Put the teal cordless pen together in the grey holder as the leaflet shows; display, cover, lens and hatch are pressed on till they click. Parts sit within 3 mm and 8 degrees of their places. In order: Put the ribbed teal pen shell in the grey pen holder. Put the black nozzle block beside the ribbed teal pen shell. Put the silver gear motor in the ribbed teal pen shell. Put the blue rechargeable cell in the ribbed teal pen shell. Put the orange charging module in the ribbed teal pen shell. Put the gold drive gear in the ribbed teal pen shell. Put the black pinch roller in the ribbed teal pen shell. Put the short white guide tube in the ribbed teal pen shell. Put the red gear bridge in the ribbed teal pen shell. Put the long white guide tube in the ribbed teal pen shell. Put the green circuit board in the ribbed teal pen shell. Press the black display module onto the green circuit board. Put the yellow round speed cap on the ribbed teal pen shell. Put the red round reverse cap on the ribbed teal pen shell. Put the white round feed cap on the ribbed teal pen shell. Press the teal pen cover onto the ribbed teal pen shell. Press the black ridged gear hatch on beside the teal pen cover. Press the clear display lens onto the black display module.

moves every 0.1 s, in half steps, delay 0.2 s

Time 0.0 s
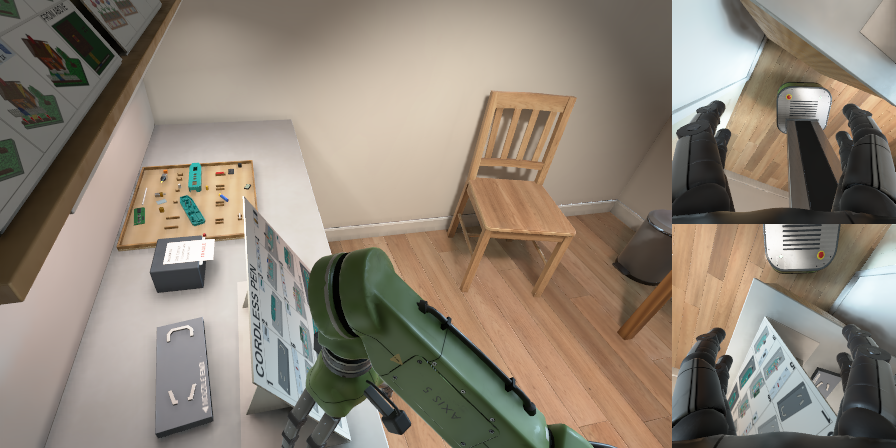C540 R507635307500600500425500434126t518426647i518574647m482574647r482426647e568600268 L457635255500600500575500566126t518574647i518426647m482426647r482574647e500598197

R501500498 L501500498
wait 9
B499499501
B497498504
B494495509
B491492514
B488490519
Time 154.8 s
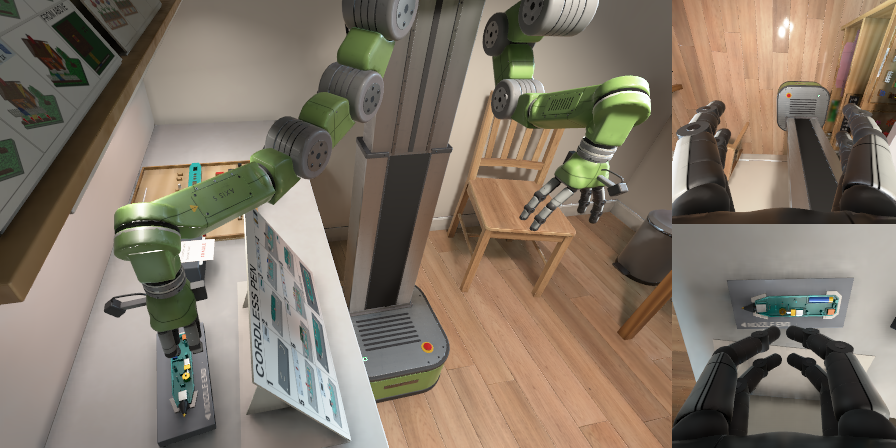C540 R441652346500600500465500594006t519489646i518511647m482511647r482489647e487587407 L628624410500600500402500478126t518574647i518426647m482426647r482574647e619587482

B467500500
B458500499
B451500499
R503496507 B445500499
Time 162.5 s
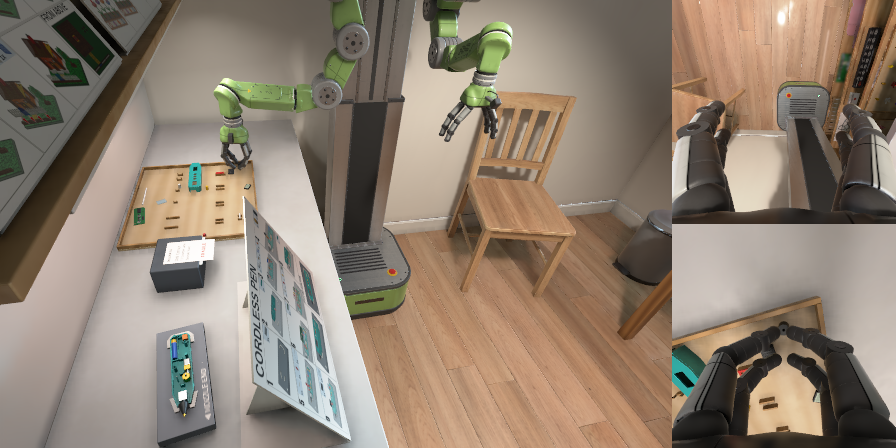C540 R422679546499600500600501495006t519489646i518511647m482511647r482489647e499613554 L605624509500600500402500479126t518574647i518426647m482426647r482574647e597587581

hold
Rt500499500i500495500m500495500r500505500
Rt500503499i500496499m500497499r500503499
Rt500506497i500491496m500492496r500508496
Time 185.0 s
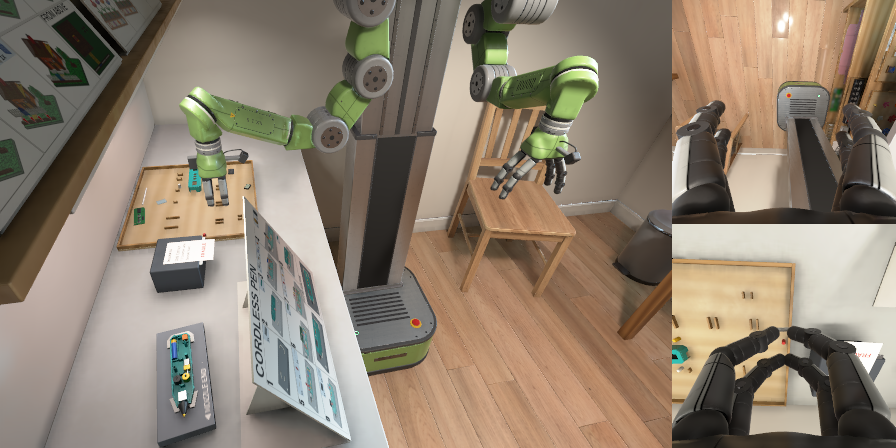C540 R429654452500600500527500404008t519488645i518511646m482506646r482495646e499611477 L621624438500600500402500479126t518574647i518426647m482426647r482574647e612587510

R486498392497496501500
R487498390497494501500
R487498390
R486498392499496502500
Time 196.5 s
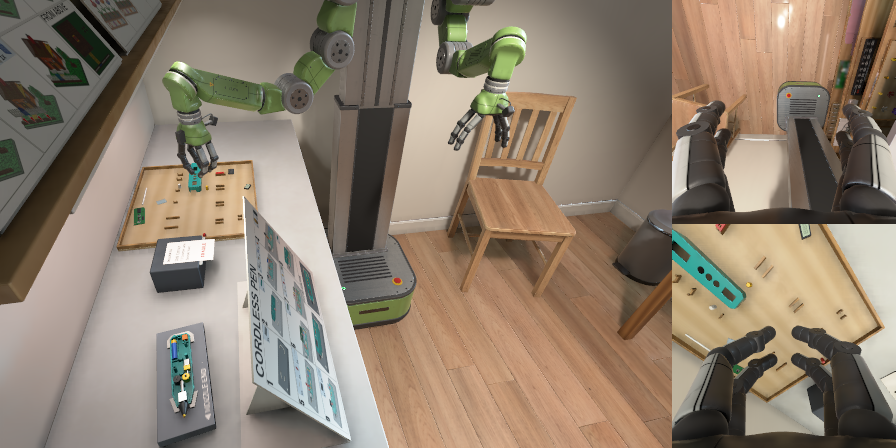C540 R409652489500600500587500452017t519484647i518517646m482516647r482484647e475606525 L609623495500600500402500480126t518574647i518426647m482426647r482574647e601587567

hold
hold
R502498508500498500500
R502504523500488500500
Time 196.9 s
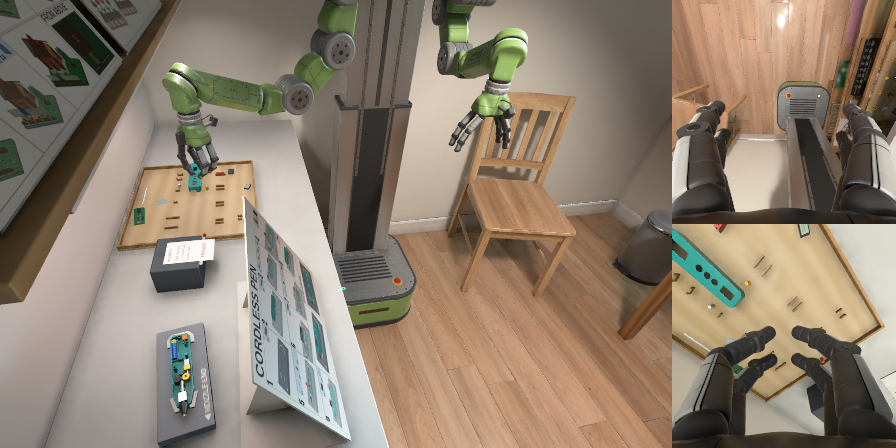C540 R409652488500600500587500451017t519484647i518517646m482516647r482484647e475606525 L609624494500600500402500480126t518574647i518426647m482426647r482574647e601587567

R503512543498478499500
R504518560497468501500
R504522574499462502500
R502526588502458501500
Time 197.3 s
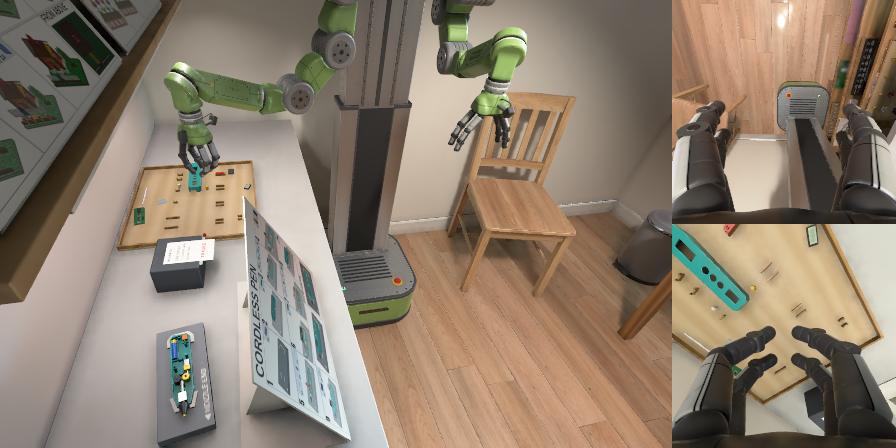C540 R409653492500600500590500457017t519484647i518517646m482516647r482484647e476607527 L609624495500600500402500480126t518574647i518426647m482426647r482574647e601587567

R500526594500456500500
R500528594500458500500
R502528588502460501500
R502528576502464501500
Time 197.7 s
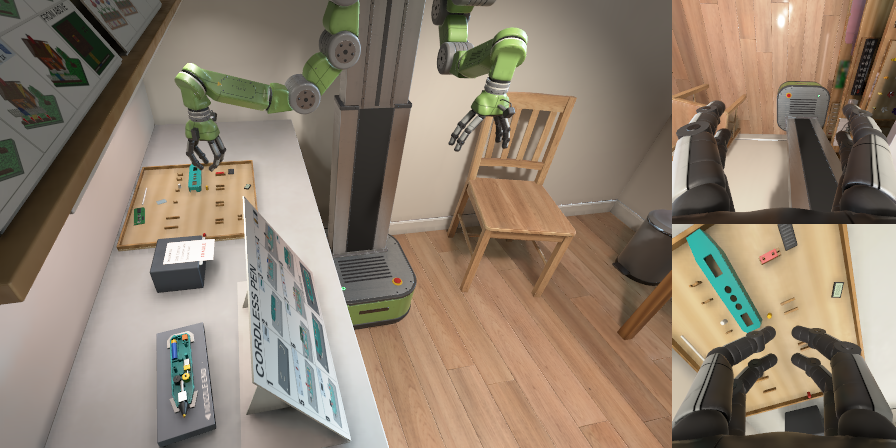C540 R409659510500600499599500488017t519484647i518517646m482516647r482484647e481609534 L609624494500600500402500480126t518574647i518426647m482426647r482574647e601587567

R503530564502468501500
R501530549502476501500
R501532534502484501500
R501532517
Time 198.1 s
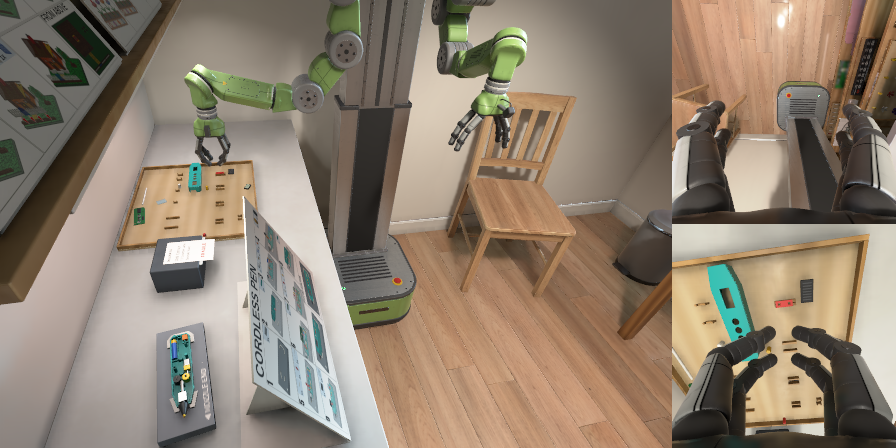C540 R409665527500600499599500515017t519484647i518517646m482516647r482484647e484610538 L609624495500600500402500480126t518574647i518426647m482426647r482574647e601587567

R501526506
R503514499
hold
hold
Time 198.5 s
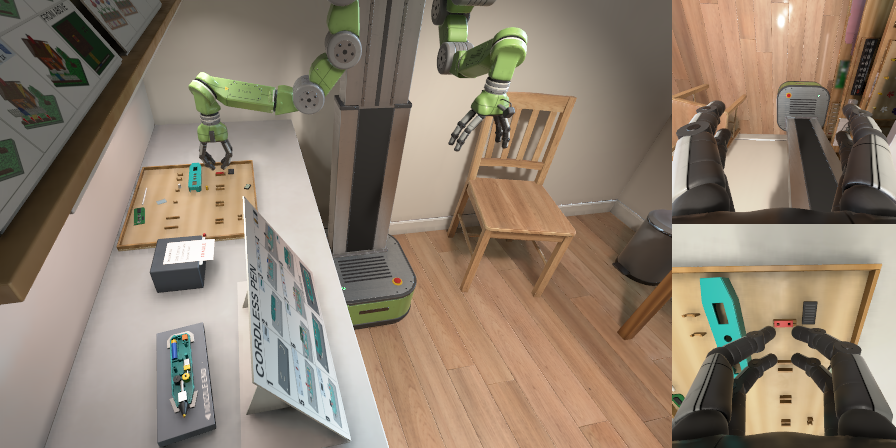C540 R409671531500600499598500522017t519484647i518517646m482516647r482484647e485612539 L609624495500600500402500480126t518574647i518426647m482426647r482574647e601587567

R502498501
hold
hold
hold
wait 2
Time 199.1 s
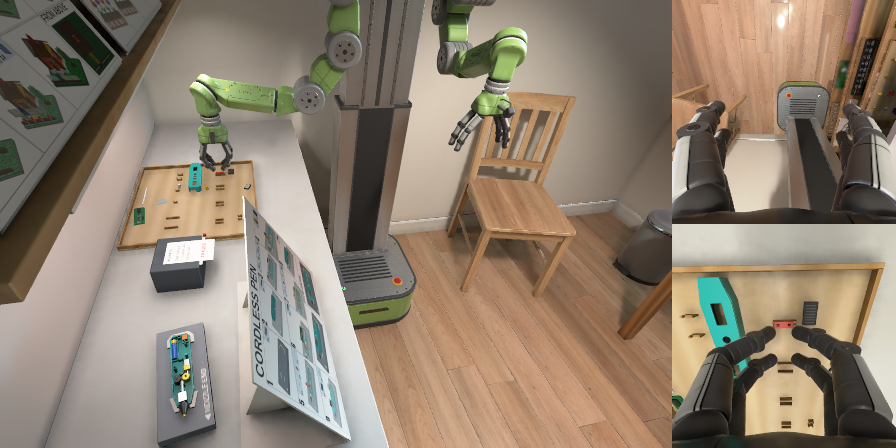C540 R409673531500600500598500522017t519484647i518517646m482516647r482484647e485612539 L609624495500600500402500480126t518574647i518426647m482426647r482574647e601587567

R500500500
hold
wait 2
R504510498
R503520495
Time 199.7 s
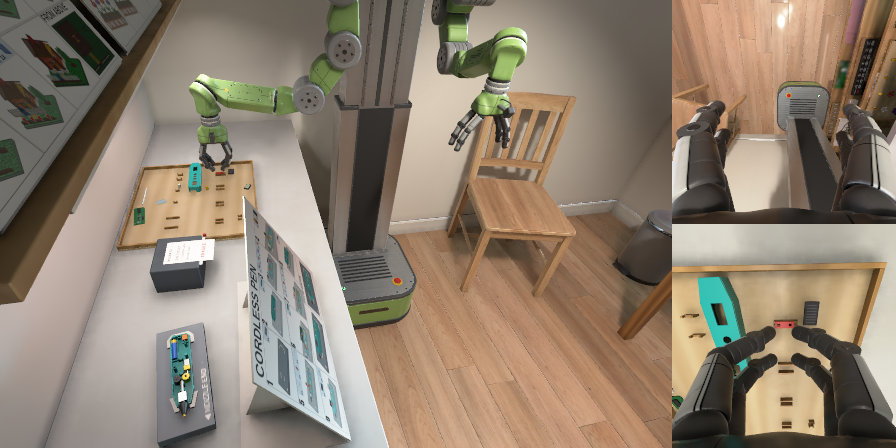C540 R408673531500600500598500522017t519484647i518517646m482516647r482484647e485612539 L609624495500600500402500480126t518574647i518426647m482426647r482574647e601587567

R503524495
R501524498
R503520499
R502512501
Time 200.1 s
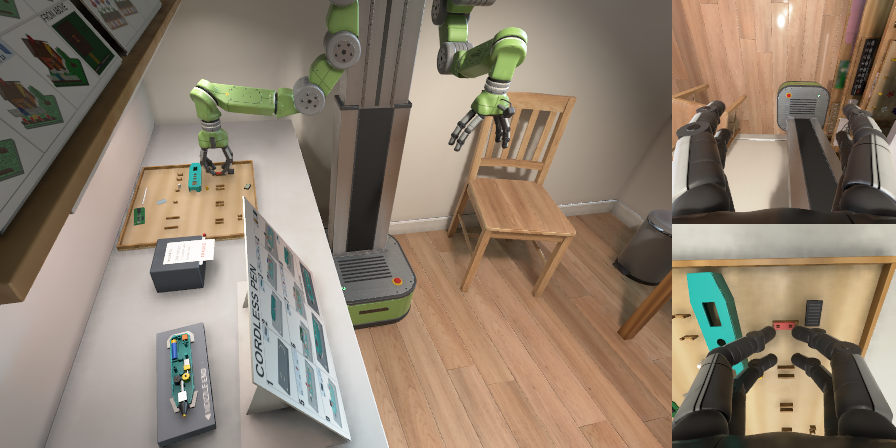C540 R409677530500600500598500522017t519484647i518517646m482516647r482484647e485612539 L609624495500600500402500480126t518574647i518426647m482426647r482574647e601587567

R502506501
hold
hold
hold
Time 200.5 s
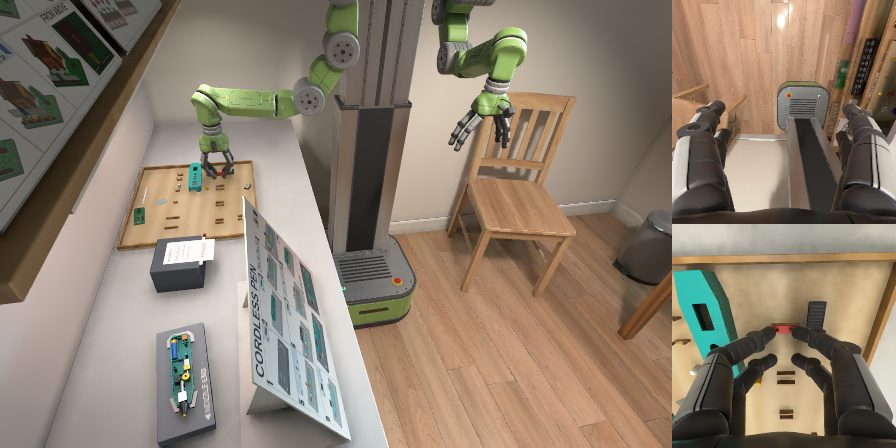C540 R409680530500600500598500522017t519484647i518517646m482516647r482484647e485613539 L609624495500600500402500480126t518574647i518426647m482426647r482574647e601587567

R502500501
hold
R502500501
R502502501t500503500i500498501m500497500r500503500
Rt500505500i500496501m500494500r500506500
R502500501t500505500i500496500
Rt500505500i500494500r500505500
Rt500502499i500495498m500497498r500504498
Rt500506497i500491496m500493496r500507496
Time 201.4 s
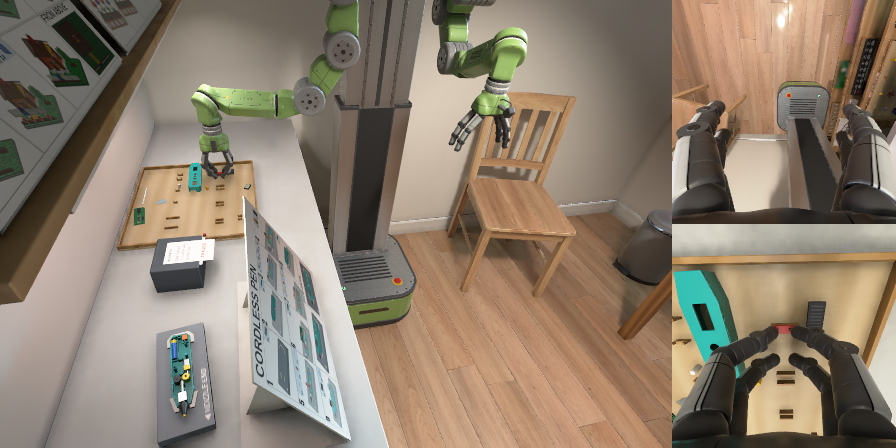C540 R409680530500600500598500522012t519487647i518515647m482512647r482488647e485613539 L609624495500600500402500480126t518574647i518426647m482426647r482574647e601587567

Ri500490496m500492497r500507497
hold
Rm500496499
hold
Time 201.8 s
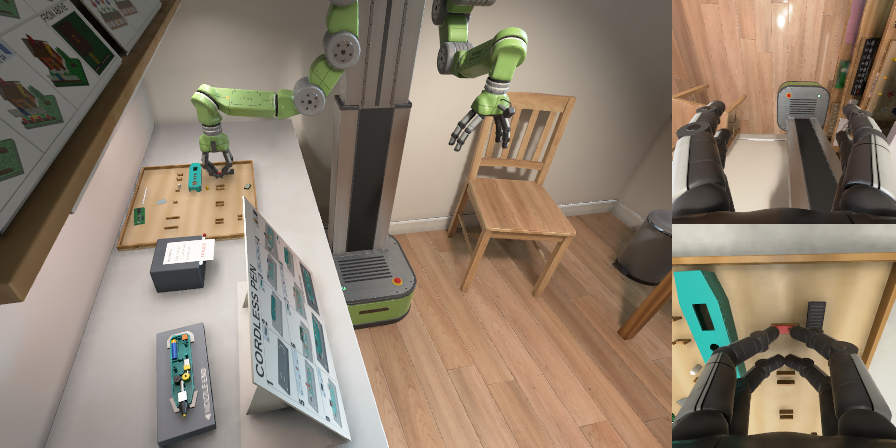C540 R409680530500600500598500522011t519488647i518514647m482507645r482493645e485613539 L609624495500600500402500480126t518574647i518426647m482426647r482574647e601587567

hold
R502488501
R501474498
R498460484500498500500
R498452467
R496450445500498500500
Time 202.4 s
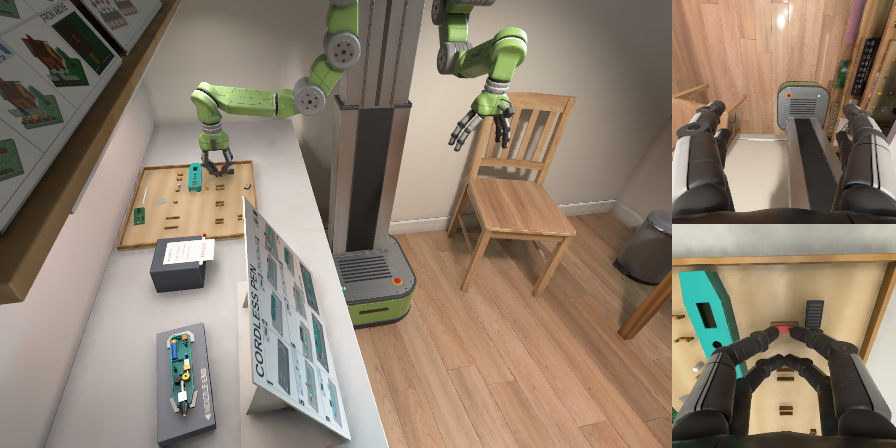C540 R409677530500600500598500522011t519488647i518514647m482506645r482493645e486613539 L609624495500600500402500480126t518574647i518426647m482426647r482574647e601587567

R496452423
R499454408500496500500
R501454400
R505456402498498499500
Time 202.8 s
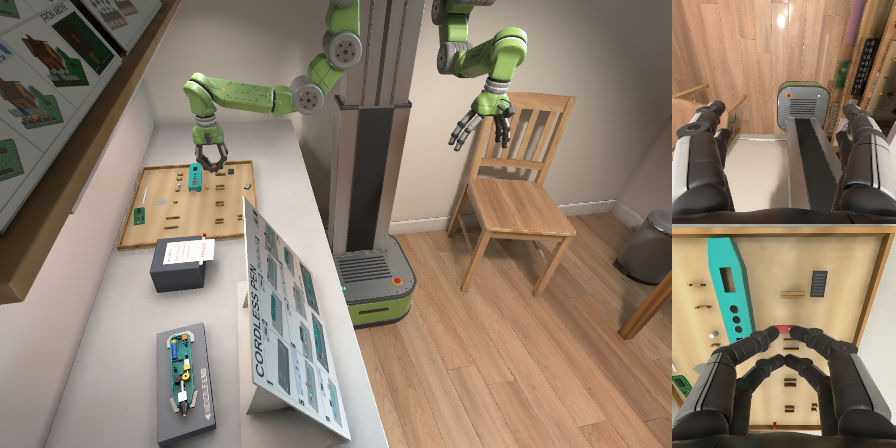C540 R408667519499600500597501523011t519488647i518514647m482506645r482493645e483610536 L609624495500600500402500480126t518574647i518426647m482426647r482574647e601587567

R512460410498498499500
R514462421498496499500
R514466432
R513472444
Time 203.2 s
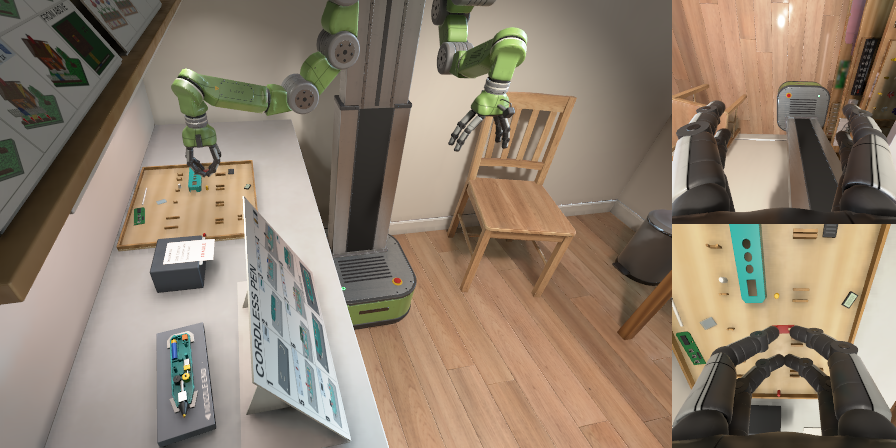C540 R408659501500600501597500525011t519488647i518514647m482506645r482493645e479607529 L609624494500600500402500480126t518574647i518426647m482426647r482574647e601587567

R512478457
R507486476
R503496495500498500500
hold
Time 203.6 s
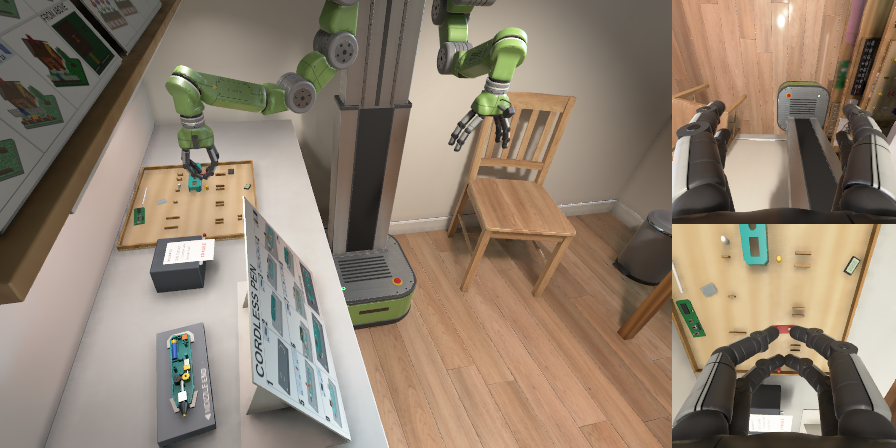C540 R411653485500600500596500526011t519488647i518514647m482506645r482493645e476605524 L609624494500600500402500480126t518574647i518426647m482426647r482574647e601587567

hold
hold
hold
B502500500
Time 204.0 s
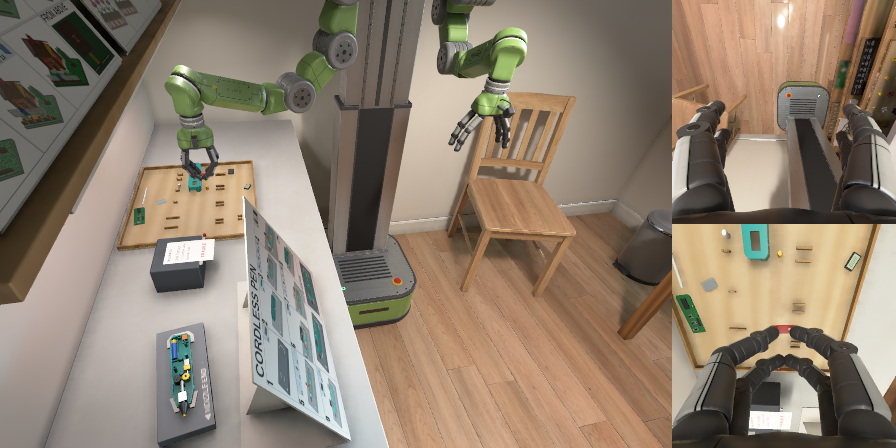C540 R411652485500600501596500527011t519488647i518514647m482506645r482493645e476605524 L609624494500600500402500480126t518574647i518426647m482426647r482574647e601587567

B507500500
R503498499 B515500500
B523500501
B530499501
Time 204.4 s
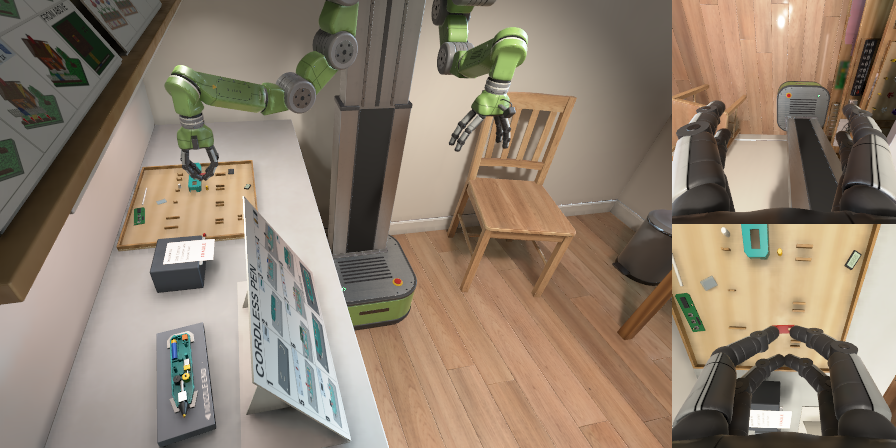C540 R412652484500600500596500527011t519488647i518514647m482506645r482493645e476605522 L609623493500600500402500480126t518574647i518426647m482426647r482574647e601587565

B537499501
B543500501
B549500502
B553499502
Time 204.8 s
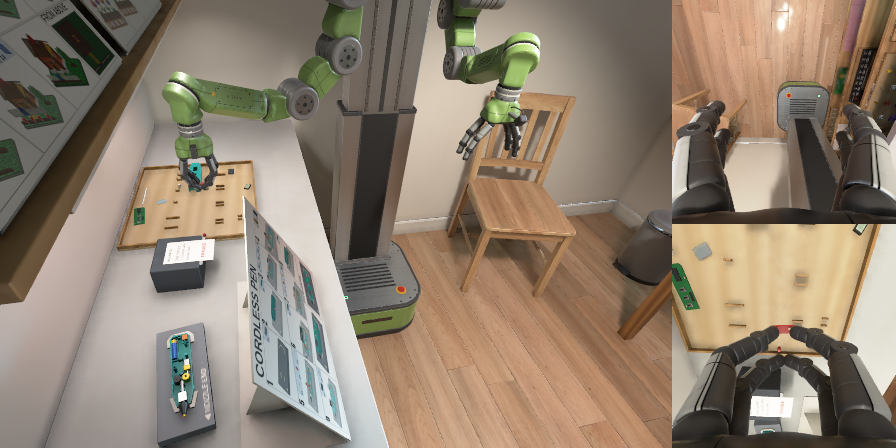C540 R415652469500600500596500527011t519488647i518514647m482506645r482493645e479605510 L612624480500600500402500480126t518574647i518426647m482426647r482574647e604587554

B556499502
B559500502
B561500502
B562499502
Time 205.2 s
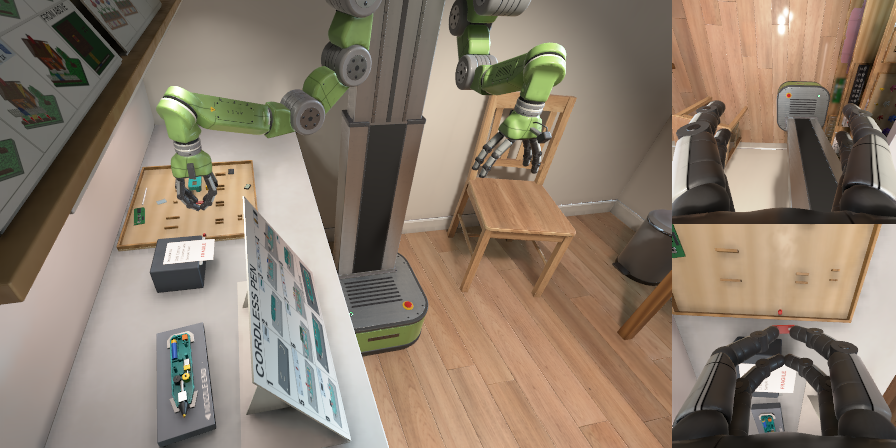C540 R420652446500600500596500528011t519488647i518514647m482506645r482493645e483605488 L617624458500600500402500479126t518574647i518426647m482426647r482574647e608587532

B561499502
B560499502
B557499502
B554499502
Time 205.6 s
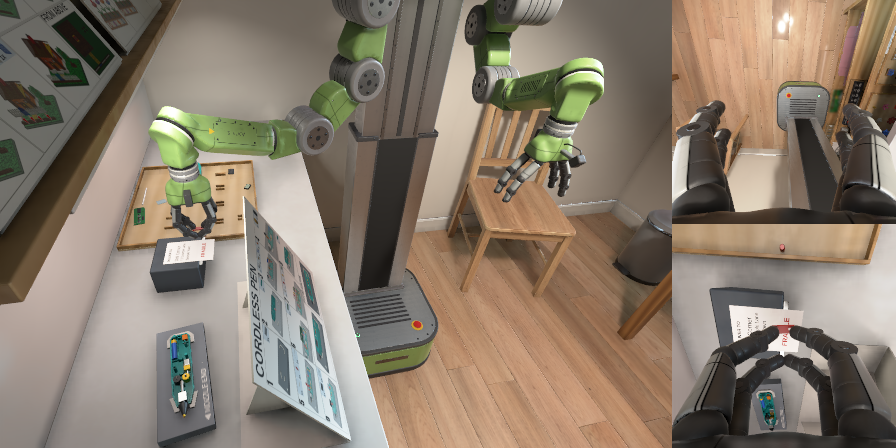C540 R425652422500600500596500528011t519488647i518514647m482506645r482493645e489605462 L622624435500600500402500479126t518574647i518426647m482426647r482574647e613587507

B549500501
B544500501
B538499501
B531499501
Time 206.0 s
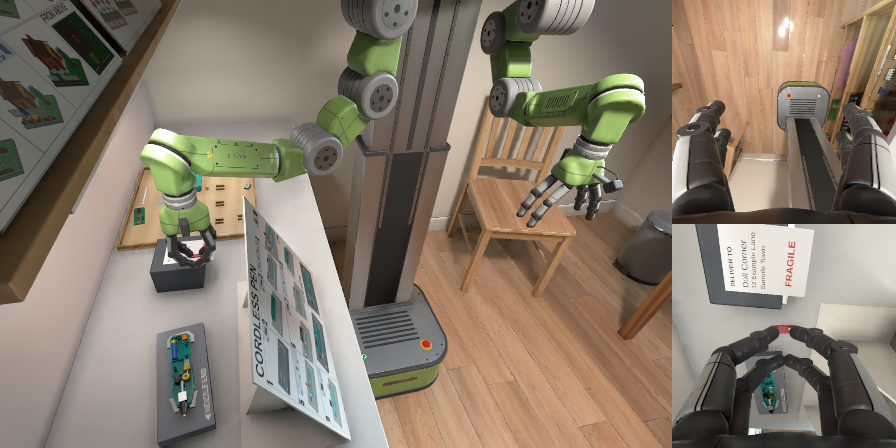C540 R431652397500600501596500529011t519488647i518514647m482506645r482493645e494605440 L628624410500600500402500478126t518574647i518426647m482426647r482574647e618587485

B524500501
B516500501
B508500500
hold
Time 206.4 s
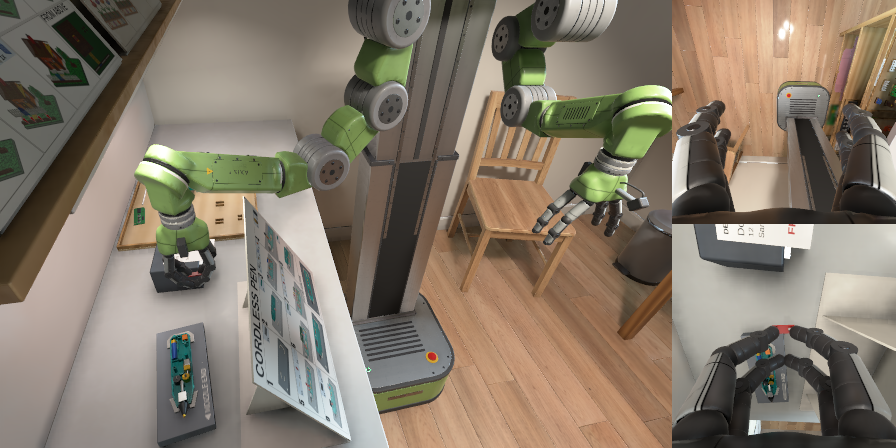C540 R433652384500600501596500529011t519488647i518514647m482506645r482493645e497605426 L631624398500600500403500478126t518574647i518426647m482426647r482574647e621587472

hold
hold
hold
hold
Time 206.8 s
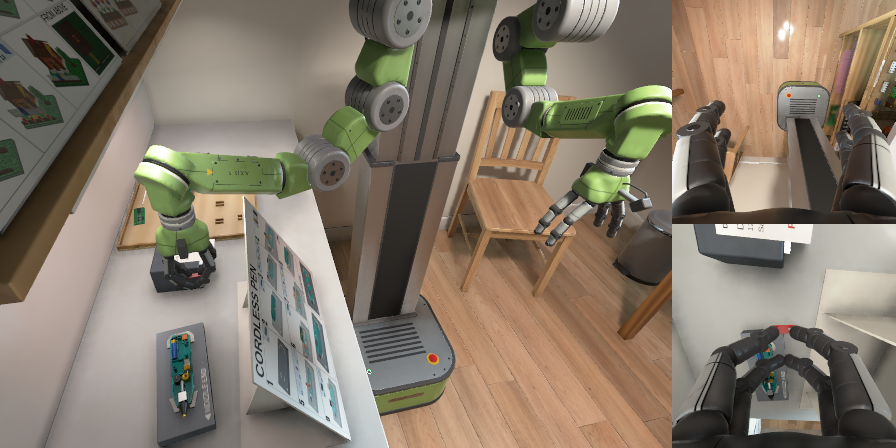C540 R434652384500600500596500529011t519488647i518514647m482506645r482493645e498605424 L631624398500600500403500478126t518574647i518426647m482426647r482574647e621587470

hold
hold
hold
hold
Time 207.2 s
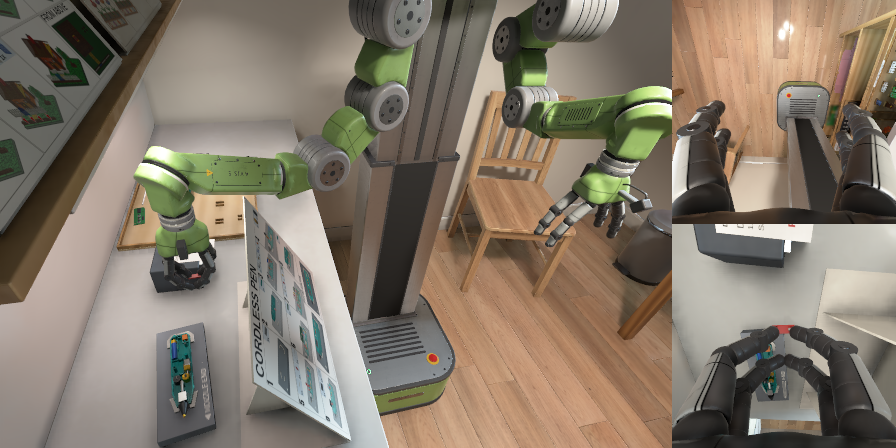C540 R434652383500600500596500529011t519488647i518514647m482506645r482493645e497605424 L631624397500600500403500478126t518574647i518426647m482426647r482574647e622587470

R503498478
R504498449500502500500
R505496423
R507498410499500502500
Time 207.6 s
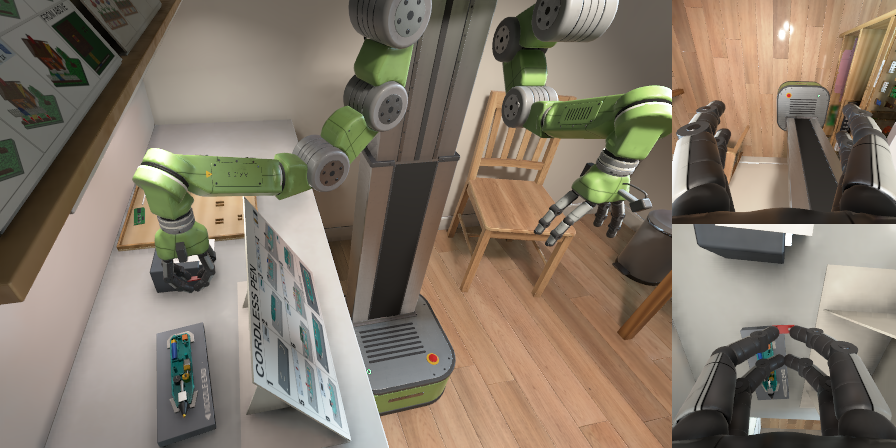C540 R434652382500600500596500529011t519488647i518514647m482506645r482493645e497604423 L631624398500600500403500478126t518574647i518426647m482426647r482574647e622587470

R507498398499496502500
R508502394
R507508395497498501500
R507518402497498501500
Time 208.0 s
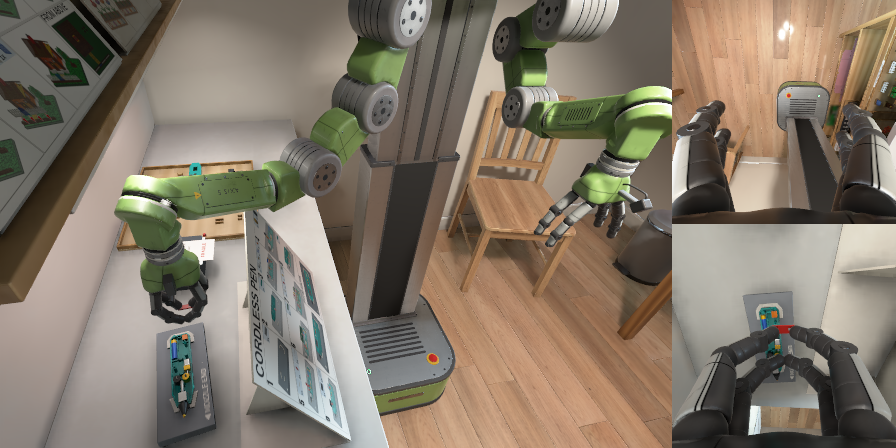C540 R435653363500600501596500530011t519488647i518514647m482506645r482493645e492601413 L631624397500600500403500478126t518574647i518426647m482426647r482574647e622587470

R506534424497496501500
R505548447
R504554473
R501552491
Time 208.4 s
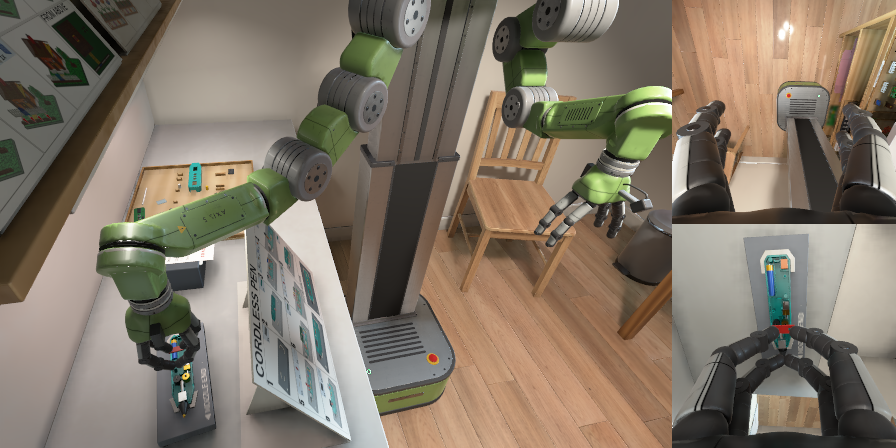C540 R436659341500600502595499532011t519488647i518514647m482506645r482493645e487594399 L631624397500600500403500478126t518574647i518426647m482426647r482574647e622587470

R501544503
R499532504
R499516504
R501504503
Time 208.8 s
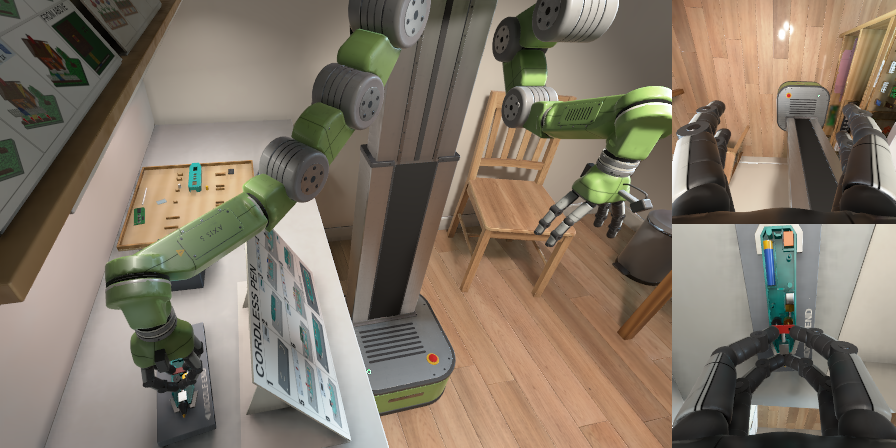C540 R436668338500600501595500532011t519488647i518514647m482506645r482493645e486592396 L631624397500600500403500478126t518574647i518426647m482426647r482574647e622587470

hold
hold
hold
hold
hold
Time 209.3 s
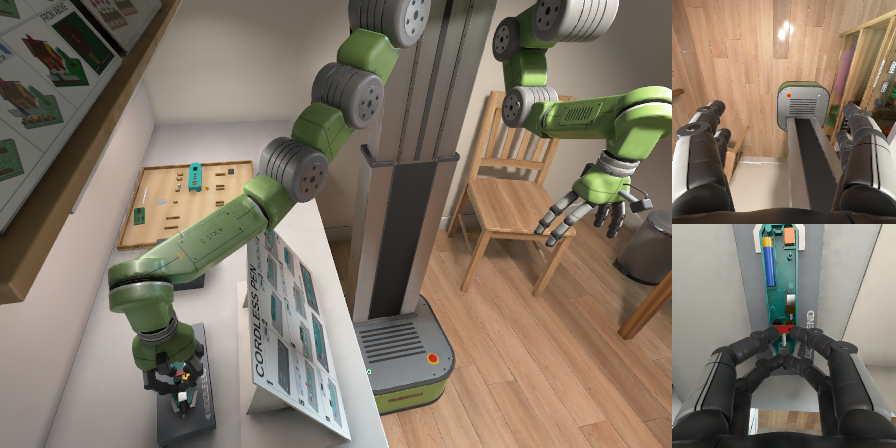C540 R436671339500600500595500532011t519488647i518514647m482506645r482493645e486592396 L631624398500600500403500478126t518574647i518426647m482426647r482574647e622587470

hold
hold
R502498504
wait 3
R503500499506498502500
R504502498509496504500
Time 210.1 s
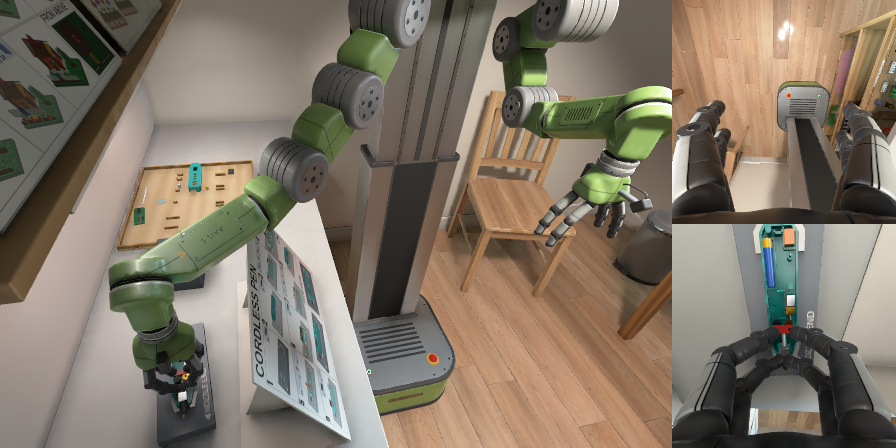C540 R436671339500600500595500532011t519488647i518514647m482506645r482493645e486592396 L631624398500600500403500478126t518574647i518426647m482426647r482574647e622587470

R502502497509496504500
R502504501
hold
hold
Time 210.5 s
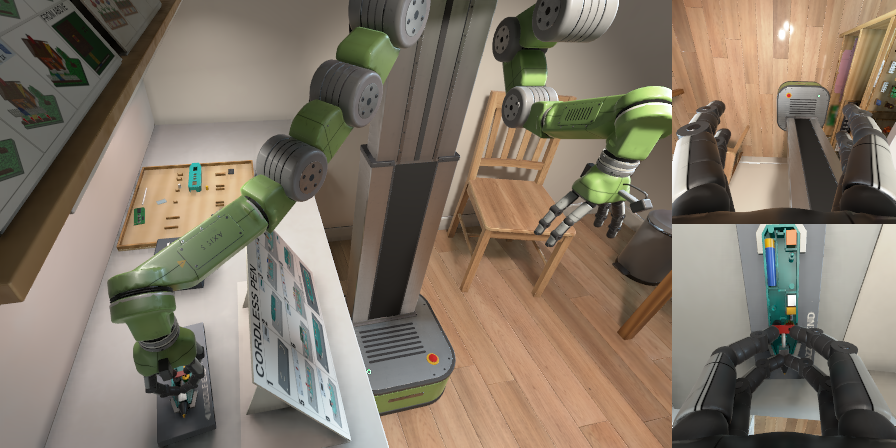C540 R436672338498600506594500534011t519488647i518514647m482506645r482493645e485589393 L631624397500600500403500478126t518574647i518426647m482426647r482574647e622587470

hold
hold
hold
R502498501
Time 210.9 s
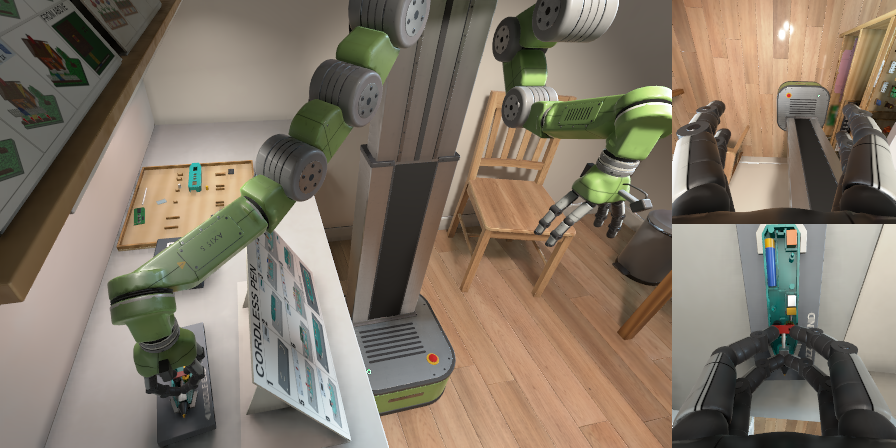C540 R436672338498600506594500534011t519488647i518514647m482506645r482493645e485589392 L631624398500600500403500478126t518574647i518426647m482426647r482574647e622587470

hold
hold
R502498501503500502500
R503500499505500503500
R504502498
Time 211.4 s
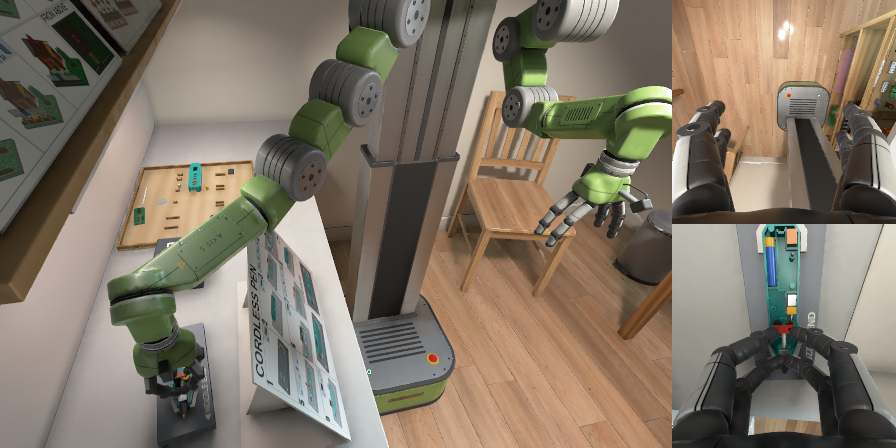C540 R436672338498600506594500534011t519488647i518514647m482506645r482493645e485589392 L631624397500600500403500478126t518574647i518426647m482426647r482574647e622587470

R502504501
R501504503
R501504503
hold
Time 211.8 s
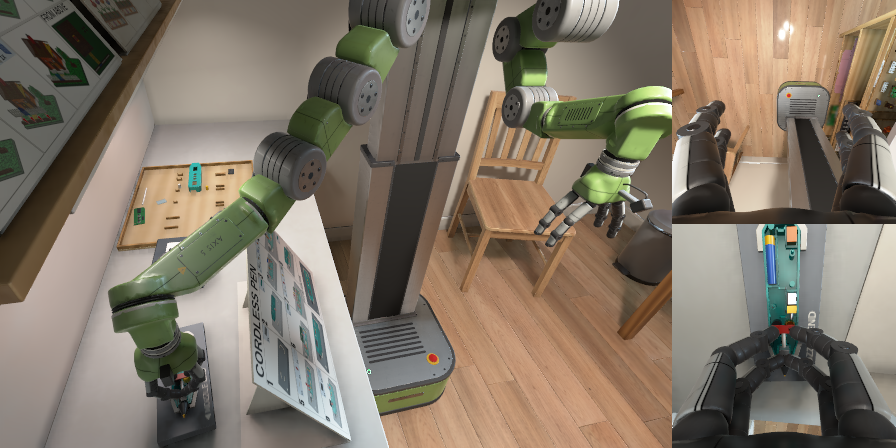C540 R436673338496600508594501534011t519488647i518514647m482506645r482493645e485587390 L631624397500600500403500478126t518574647i518426647m482426647r482574647e622587470

hold
hold
R502500504
R502496504
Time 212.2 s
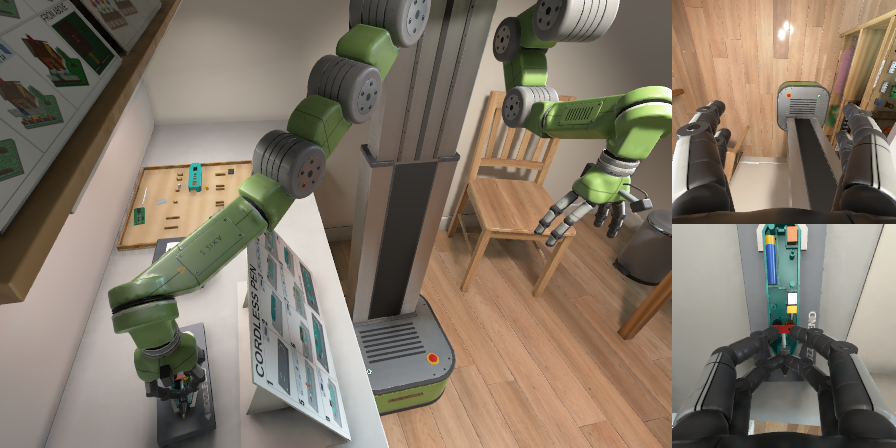C540 R436673338496600509594501534011t519488647i518514647m482506645r482493645e484586389 L631624398500600500402500478126t518574647i518426647m482426647r482574647e622587470

R501494506495502497500
R501494506491502496500
R501494506491500496500
R501494506492500497500
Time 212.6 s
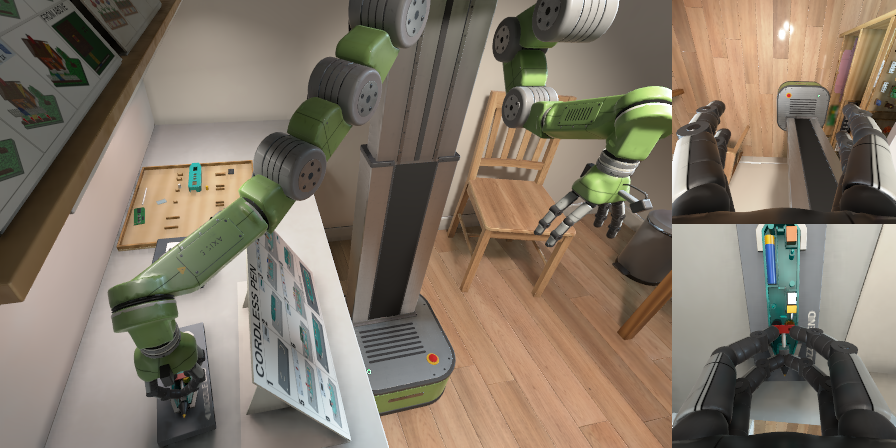C540 R436673338496600508594500534011t519488647i518514647m482506645r482493645e485587391 L631624397500600500402500478126t518574647i518426647m482426647r482574647e622587470

hold
hold
hold
hold
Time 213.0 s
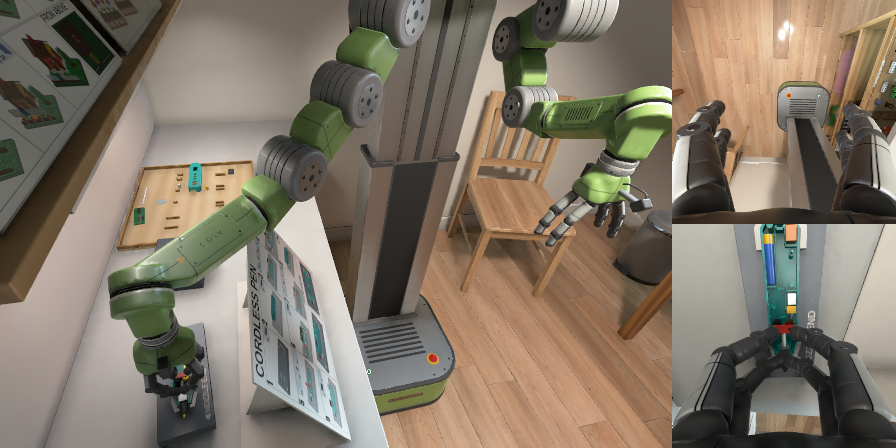C540 R436672338499600502594500533011t519488647i518514647m482506645r482493645e485590394 L631624398500600500403500478126t518574647i518426647m482426647r482574647e622587470

hold
hold
hold
R503500502
R502504501
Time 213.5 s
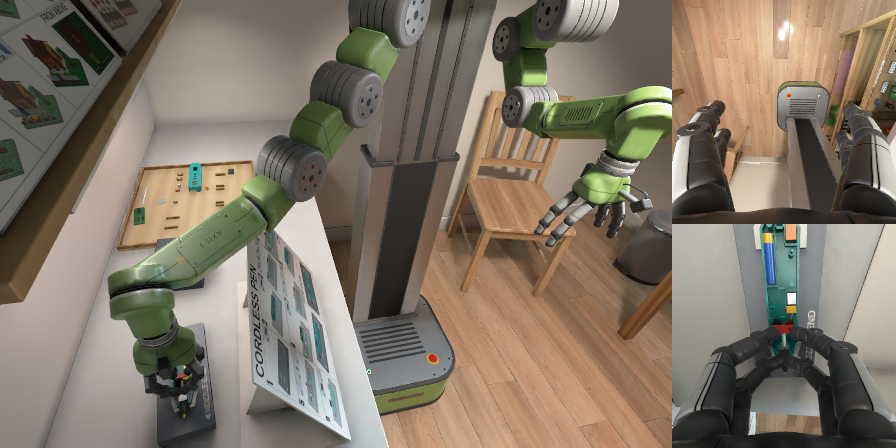C540 R436672338499600502594500533011t519488647i518514647m482506645r482493645e485590394 L631624398500600500403500478126t518574647i518426647m482426647r482574647e622587470

R502506501
hold
hold
hold
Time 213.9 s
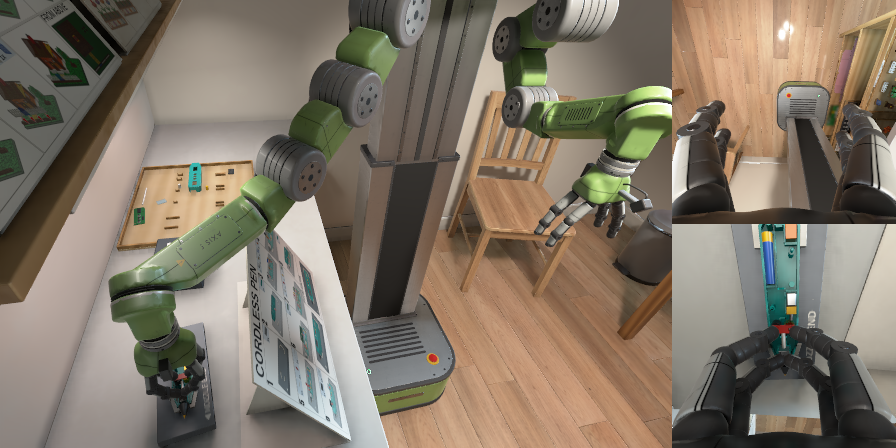C540 R436673338499600503594500533011t519488647i518514647m482506645r482493645e485590393 L631624398500600500403500478126t518574647i518426647m482426647r482574647e622587470

Rt500505498i500492497m500498499r500503499
Rt500502499i500495498m500502500r500498500
Rt500498499i500500499m500507501r500493501
Rt500497500i500501500m500509502r500491502
Rt500497500i500502500r500493501
Rm500504501
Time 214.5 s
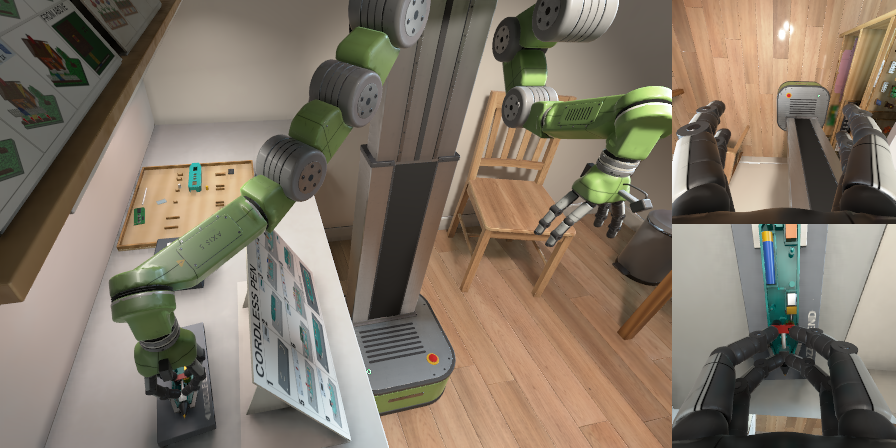C540 R436673338499600502594500533012t519486646i518514646m482510645r482490646e485590393 L631624398500600500403500478126t518574647i518426647m482426647r482574647e622587470

hold
R502492504
R502486504
R501478503
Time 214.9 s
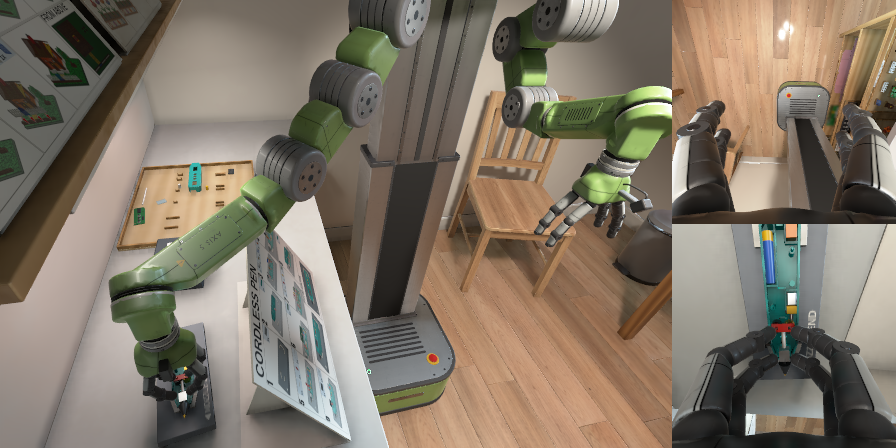C540 R436673338499600502594500533016t519484646i518516646m482515647r482485646e485590393 L631624397500600500403500478126t518574647i518426647m482426647r482574647e622587470

R503480502
hold
hold
hold
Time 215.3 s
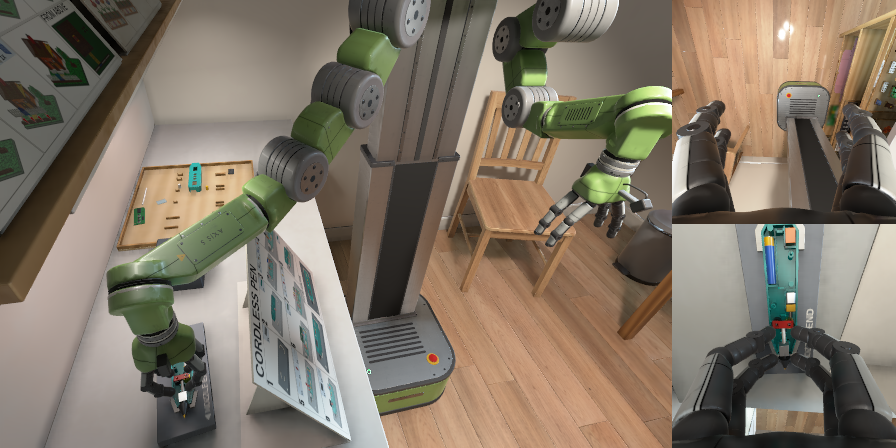C540 R437670338499600502594500533016t519484646i518516646m482516647r482485646e486591394 L631624398500600500403500478126t518574647i518426647m482426647r482574647e622587470

R501498503
R501486503t500494500i500506500m500506500r500494500
R501464503t500489500i500511500m500512500r500488500
R502444504t500484500i500516500m500516500r500484500
R501434503t500483500i500518500m500518500r500482500
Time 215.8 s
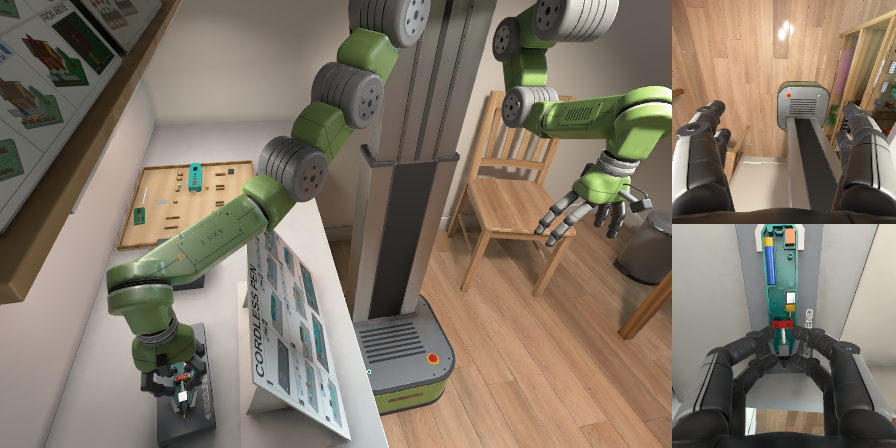C540 R436669338499600502594500533018t519483646i518517646m482517647r482484646e486591395 L631624397500600500403500478126t518574647i518426647m482426647r482574647e622587470

R502438504t500483500i500519500m500519500r500481500
R502446501t500483500i500519500m500519500r500481500
R502464501t500488500i500514500r500486500
R502482501
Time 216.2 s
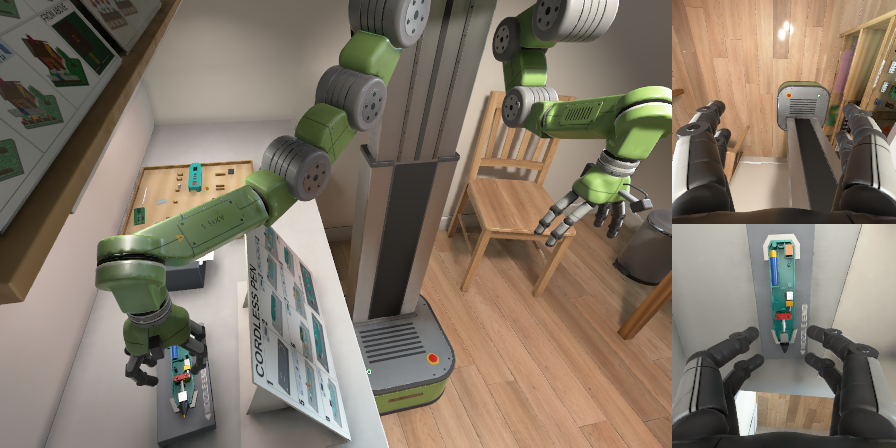C540 R436657338499600502594500533058t519462647i518536647m482536647r482464647e487591396 L631624398500600500403500478126t518574647i518426647m482426647r482574647e622587470

hold
hold
hold
B498500500
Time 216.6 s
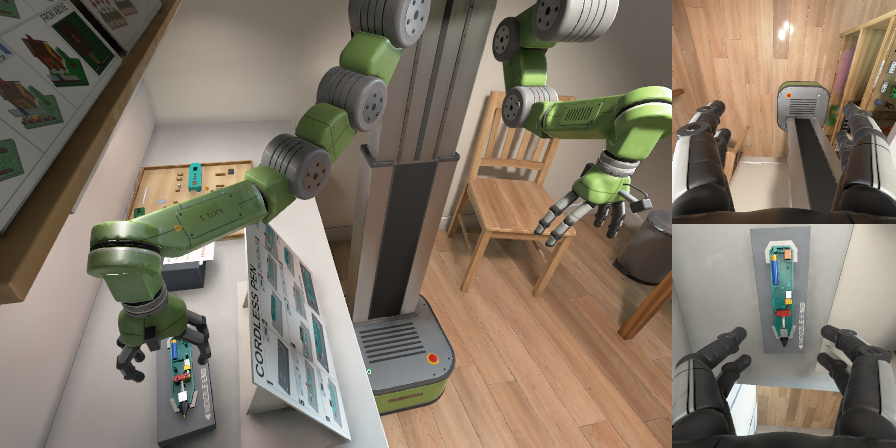C540 R436652338499600502594500533083t519451647i518550647m482549647r482450647e487590396 L631624397500600500402500478126t518574647i518426647m482426647r482574647e622587470

B490500500
B479500500
B468500500
R498492513 B458500500
B450500500
